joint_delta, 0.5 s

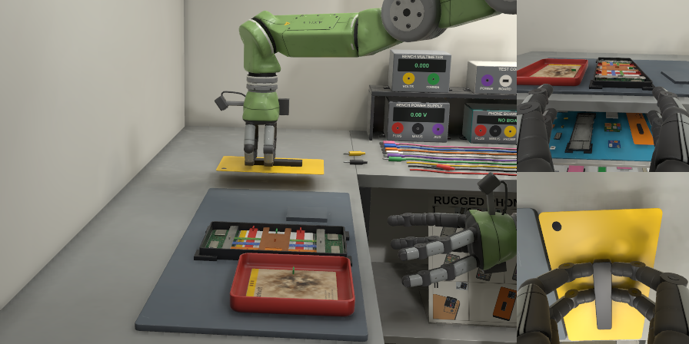R joints 28 16 44 26 147 104 -151, 536 -442 33, 0 0 -100, 0 -100 0, 17, tips 19 -17 129, 18 16 129, -18 16 130, -18 -16 129. L joints -98 -19 2 84 64 115 -14, 303 3 27, 99 1 -17, 1 -100 0, 126, tips 18 74 147, 18 -74 147, -18 -74 146, -18 74 147. Torso joints 767. Base. Camera 428 1026 379, 7 -97 -24, -100 -8 1

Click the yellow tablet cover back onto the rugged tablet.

R353309628616461580607485t500511494i500482489m500481489r500518489 L501500500500501499500500t500500500i500501500m500500500r500500501 B500500500
